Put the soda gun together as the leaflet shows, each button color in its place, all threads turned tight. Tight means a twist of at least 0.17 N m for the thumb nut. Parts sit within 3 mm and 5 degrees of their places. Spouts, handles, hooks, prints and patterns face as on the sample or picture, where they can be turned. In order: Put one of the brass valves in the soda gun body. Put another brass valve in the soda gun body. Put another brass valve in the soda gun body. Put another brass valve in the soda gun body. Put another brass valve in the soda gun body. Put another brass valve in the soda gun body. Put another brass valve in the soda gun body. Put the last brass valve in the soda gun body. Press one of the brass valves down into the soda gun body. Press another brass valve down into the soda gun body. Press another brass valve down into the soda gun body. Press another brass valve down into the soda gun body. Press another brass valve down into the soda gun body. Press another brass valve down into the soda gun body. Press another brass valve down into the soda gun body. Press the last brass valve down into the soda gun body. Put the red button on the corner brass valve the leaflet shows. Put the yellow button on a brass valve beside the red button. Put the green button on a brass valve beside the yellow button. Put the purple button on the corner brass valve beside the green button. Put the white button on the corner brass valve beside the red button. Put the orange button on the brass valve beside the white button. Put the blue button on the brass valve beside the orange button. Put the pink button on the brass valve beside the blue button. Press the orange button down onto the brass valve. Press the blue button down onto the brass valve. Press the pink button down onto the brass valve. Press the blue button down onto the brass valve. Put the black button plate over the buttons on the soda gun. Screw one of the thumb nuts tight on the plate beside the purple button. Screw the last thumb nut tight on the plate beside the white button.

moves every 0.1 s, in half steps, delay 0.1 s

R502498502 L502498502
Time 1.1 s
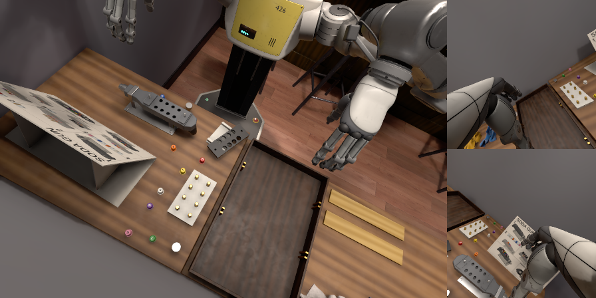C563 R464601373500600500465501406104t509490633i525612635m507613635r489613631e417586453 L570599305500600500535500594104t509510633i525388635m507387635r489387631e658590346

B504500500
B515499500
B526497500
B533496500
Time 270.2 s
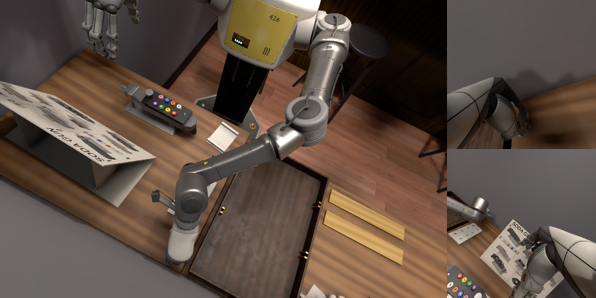C563 R458601360500600500465501406104t509490633i525612635m507613635r489613631e411586439 L495687253500600500510500599012t515471635i517431636m507453580r489457571e573615327

Lt501489497i502512496m500500498r500499497
Lt501482494i503517493m500500496r500500497
Lt502481494r500500497
L504494502t502480494i503518494m500500497r500500497
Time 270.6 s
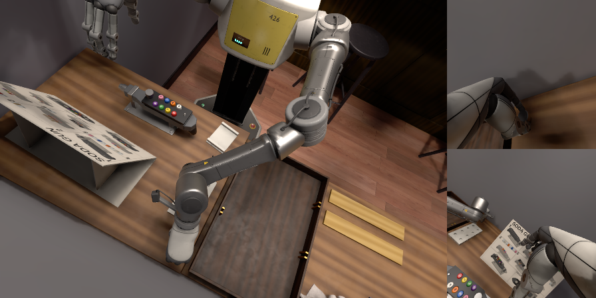C563 R458601360500600501465501406104t509490633i525612635m507613635r489613631e411586439 L495687253500600500510500599010t515470634i517433635m507453577r489456569e573616327

L504474504t502480494m500500497r500500497
L503452512t502481495i503519494m500500497r500500497
L502438540500498502500t502481495m500500497r500499497e520446496
L503434571t502481495m500500497r500499497
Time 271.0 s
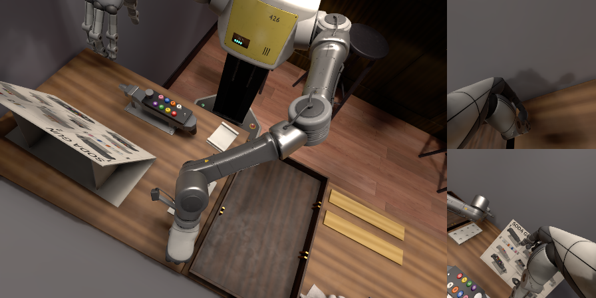C563 R457601360500600501465501406104t509490633i525612635m507613635r489613631e411586439 L495682254500600500510500599010t515469634i517433636m507453574r489456565e574612327

L504438591500498500500t502481494m500500497r500499497
L503446601t502481494m500500497
L502450605502498498500t502481494m500499497r500499498e518448504
L502452605t502481494e511450507
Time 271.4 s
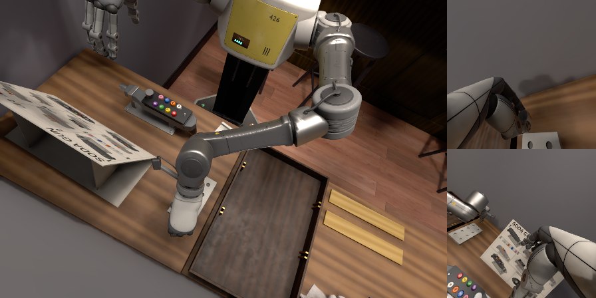C563 R458600360500600500465501406104t509490633i525612635m507613635r489613631e411586440 L495670272499600499509501600010t515469634i517433636m507453570r489455562e582598325

L502452605t502481494r500499499e505450511
L502454605t502481494
L502452605502498498500t502481494
L502454605t502481494
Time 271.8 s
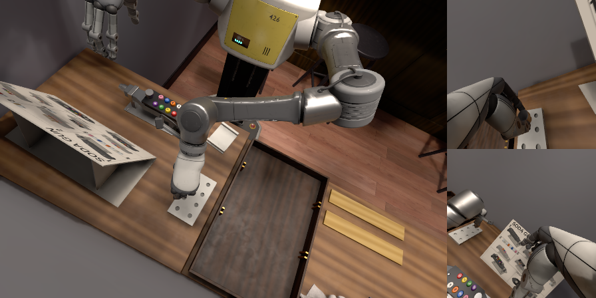C563 R457601360500600501465501406104t509490633i525612635m507613635r489613631e411586440 L495660293500600499508501600010t515469634i517433636m507452568r489454560e585587327

L500456606t502481495e486458519
L500462606502498500500t502481495e482458522
L502468611t502481494e476464522
L501478613502498498500t502481494e470472521
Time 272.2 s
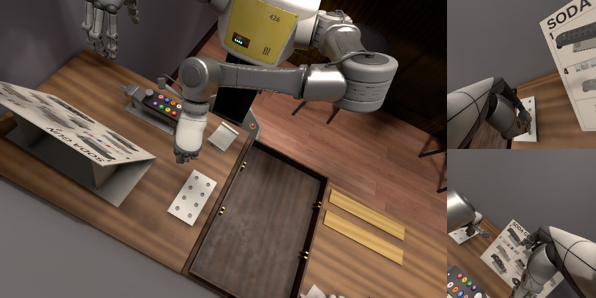C563 R458601360500600501465501406104t509490633i525612635m507613635r489613631e411586439 L495651318499600499506501600010t515469634i517433636m507452568r489454560e583576332

L501486613t502481494e464476525
L501496615502498498500t502481494e457482526
L501500613t502481494e453486528
L500508604t502481494e449490527
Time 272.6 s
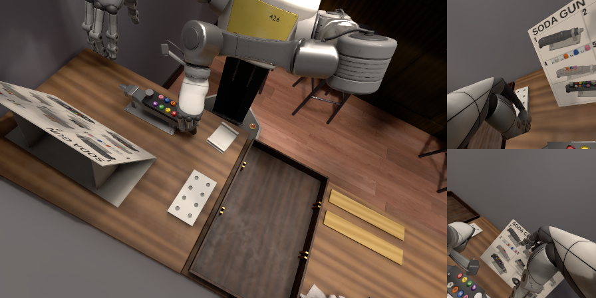C563 R458601360500600501465501406104t509490633i525612635m507613635r489613631e411586439 L495649342499600499505501600010t515469634i517433636m507452568r489454560e575571337

L501522574t502481494
L502530542t502481495
L502522516t502481495
L502508504t502481494
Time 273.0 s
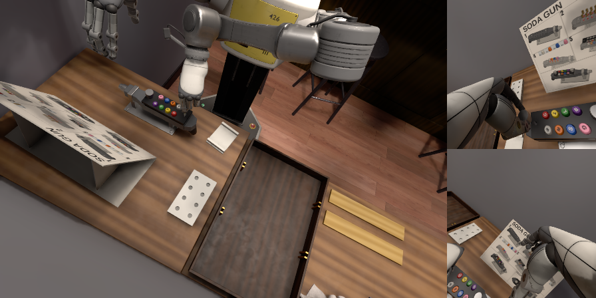C563 R457600360500600500465501406104t509490633i525612635m507613635r489613631e411586439 L494653355500600500505500600010t515469634i517433636m507452568r489454560e569572340

Lt502481494
Lt502481494
L504498500t502481494
L502508498t502481494
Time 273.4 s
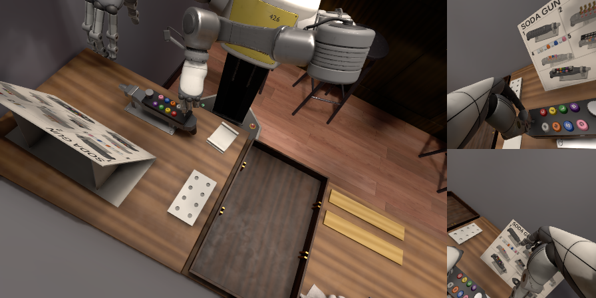C563 R458600360500600500465501406104t509490633i525612635m507613635r489613631e411586439 L494654355500600500505500600010t515469634i517433636m507452568r489454560e568572340

L502518496t502481495
L502520498t502481495
L502518500t502481495
L502514502t502481494
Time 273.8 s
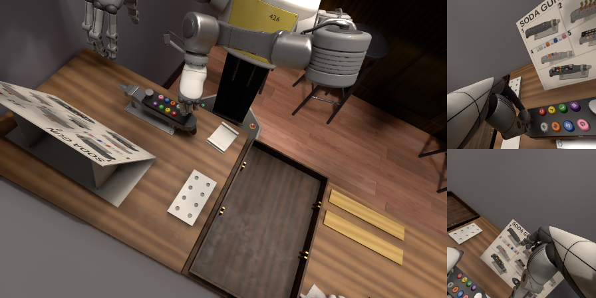C563 R457601360500600501465501406104t509490633i525612635m507613635r489613631e411586439 L494657355500600500505500600010t515469634i517433636m507452568r489454560e568574339

L504512502500506500500t502481494
L502506500500544500500t502481494
L502502500500586500500t502481495e570516460
L504498502500608502500t502481494
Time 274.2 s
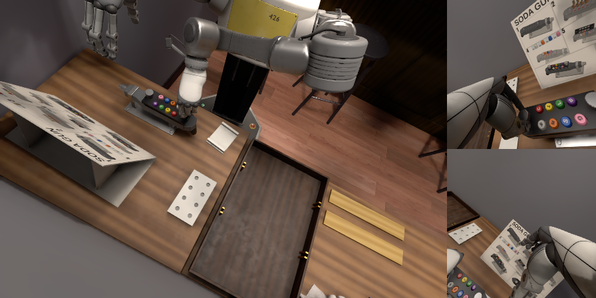C563 R457601360500600500465501406104t509490633i525612635m507613635r489613631e411586439 L494660355501600500517500598011t515469634i517433636m507452568r489454560e570577337

L504498502502606502500t502481494e596526457
L504498500502568502500t502481494
L504498500500526502500t502481495
Lt502481495
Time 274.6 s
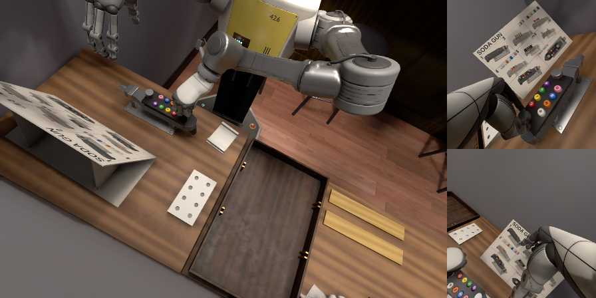C563 R458601360500600501465501406104t509490633i525612635m507613635r489613631e411586440 L494660355500600500576500565010t515469634i517433636m507452568r489454560e587580329

Lt502481495
Lt502481494
Lt502481494
L506498503t500490498i501510497
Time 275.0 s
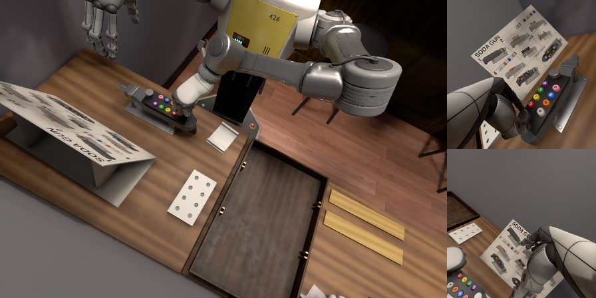C563 R457601360500600500465501406104t509490633i525612635m507613635r489613631e411586439 L494660355500600500576500565010t515469634i517433636m507452568r489454560e587581329

L510496505t500500501i500501500
L513494509500492500500t500501500i500500499
L515494513500476500500t500502500i500501500
L508494523500464500500i500503499
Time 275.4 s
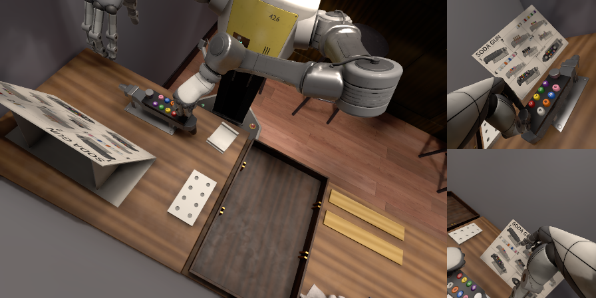C563 R457601360500600501465501406104t509490633i525612635m507613635r489613631e411586439 L495660355500600500575501567012t515469635i516428637m507452568r489454560e588580329

L493496531500460498500t500502500i501505499
L490498541500460498500t499505500i501505498m500500501r500500501e429482533
L501498548500462500500t499507499i501503497m500501506r500502505e437480534
L516498540498460500500t499505500i500504497r500501506
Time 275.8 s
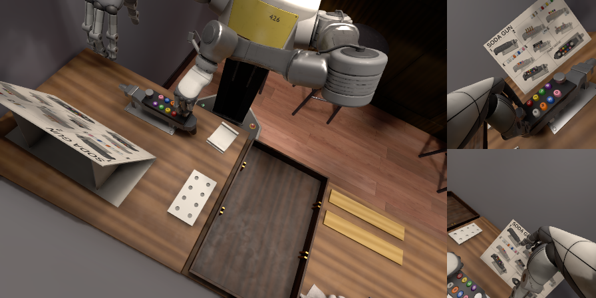C563 R457601360500600501465501406104t509490633i525612635m507613635r489613631e411586439 L494659360500600500554500584019t515472635i516420637m507452568r489454560e577578333

L528496523498460500500t500501500i500504498m500500507r500501506
L530498503500460498500i499502499m500500506r500501506
L527498488500460498500i499500500m500500505
L516500477500460500500i499498501r500501503
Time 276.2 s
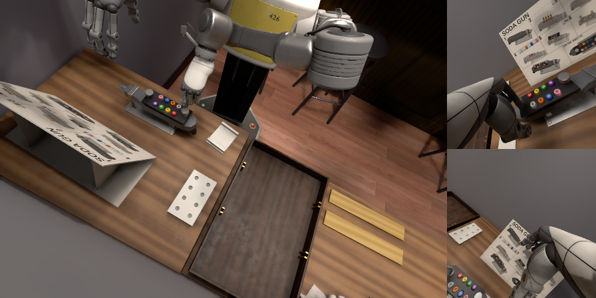C563 R458600360500600500465500406104t509490633i525612635m507613635r489613631e411586439 L498659366500600500528500596020t514476634i517426634m507453577r489456568e569575338

L501500468500462500500
L485498466500462498500i499497501m500500501
L470498477498464498500i500498501
L461498492498474500500
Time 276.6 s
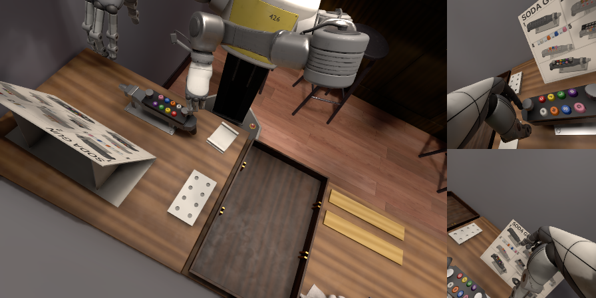C563 R458600360500600501465501406104t509490633i525612635m507613635r489613631e411586439 L497659359500600501496499600021t514476634i515423635m507453580r489457571e564575341

L459498506
L470498521500498502500
L484500537i501505499
L504500543i501507499e478494520
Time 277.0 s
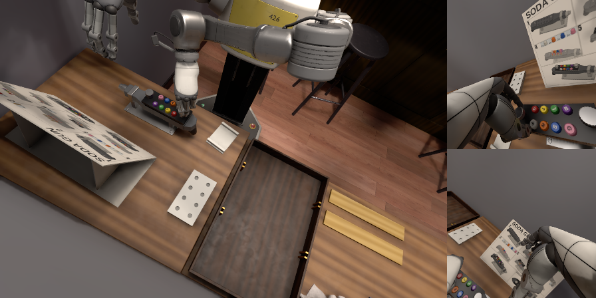C563 R457601360500600501465501406104t509490633i525612635m507613635r489613631e411586439 L490659360500600500487500599024t514476634i516418636m507453580r489457571e557576345

L523500538i500508499e493492509
L540498524i499506499
L548498503i498502500
L538500481
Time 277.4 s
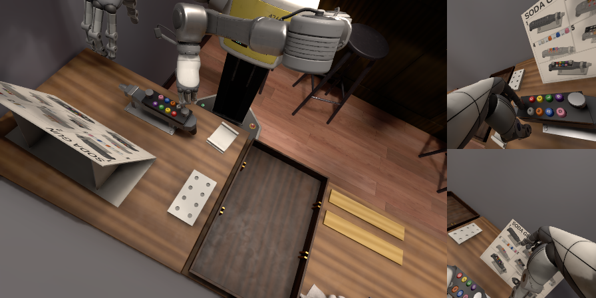C563 R457600361500600500465500406104t509490633i525612635m507613635r489613631e411586439 L493659366500600500487500599020t514476634i517426635m507453580r489457571e557574345

L521500464i499498500
L500500462i500497500
L481500472i500495501
L465498489i500495501
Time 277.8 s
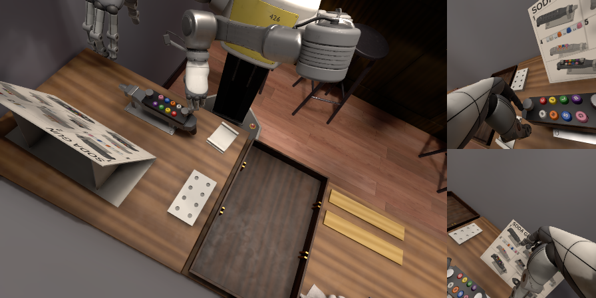C563 R458600360500600501465501406104t509490633i525612635m507613635r489613631e411586439 L497660359500600500487500599020t514475634i516425635m507453580r489457571e563575341

L460500502
L468500521i501503500
L484498539i501505499
L504498545i501506499
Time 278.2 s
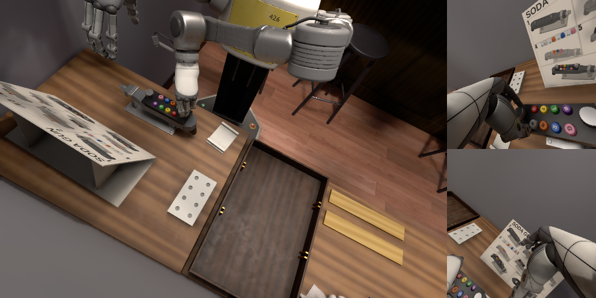C563 R457601360500600501465501406104t509490633i525612635m507613635r489613631e411586439 L490660359500600500487500599024t514475634i516418636m507453580r489457571e558576344

L523498536500500500500i500508499
L540498522i499506499
L548498503i498501499
L538500481
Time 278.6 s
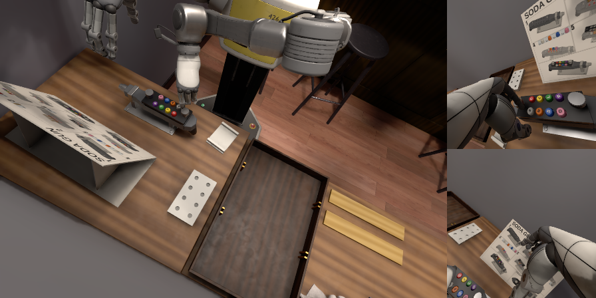C563 R457600360500600500465500406104t509490633i525612635m507613635r489613631e411586439 L493660366500600500487500599019t514476634i518427635m507453580r489457571e557575345

L519500464i498498500
L505498464i499497501
L496498480
L493498491i500497501
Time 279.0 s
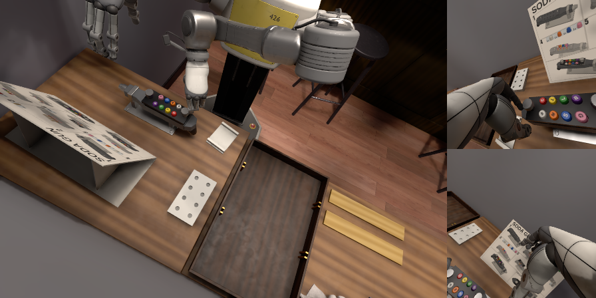C563 R458601360500600501465501406104t509490633i525612635m507613635r489613631e411586439 L498660360500600500487500599020t514475634i516425635m507453580r489457571e563575341

Li501498501
Li501499500
hold
Li501501500
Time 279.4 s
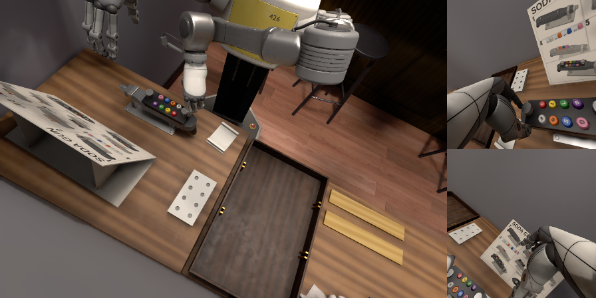C563 R458601360500600500465501406104t509490633i525612635m507613635r489613631e411586439 L497660359500600500487500599022t514475634i516421636m507453580r489457571e563576341

L496500500
L486502497i500502500
L476502498e481504510
L469500505i501504499
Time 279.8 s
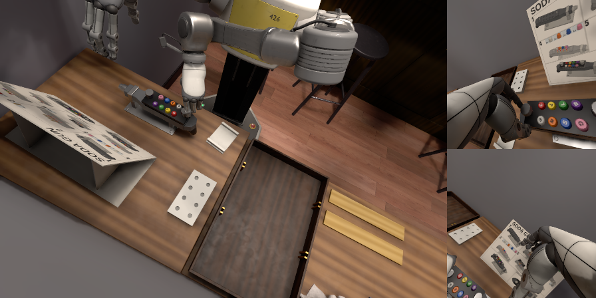C563 R458600360500600500465501406104t509490633i525612635m507613635r489613631e411586439 L495660358500600500487500599023t514475634i516420636m507453580r489457571e562576341

L472500521i501506499
L482500539i501507499
L498498542i500508499
L511498533i500509499
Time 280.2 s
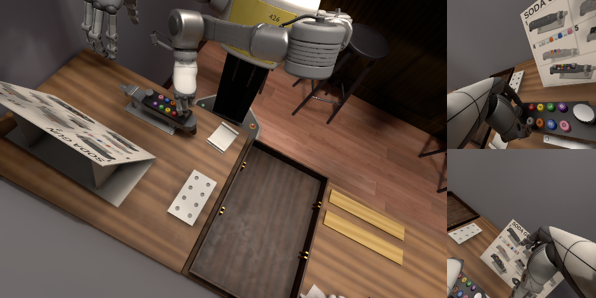C563 R457601360500600501465501406104t509490633i525612635m507613635r489613631e411586439 L489660361500600500487500599023t514475634i517419636m507453580r489457571e557576345

L516498518i499507499
Li499501500
Li499497501
L500500502
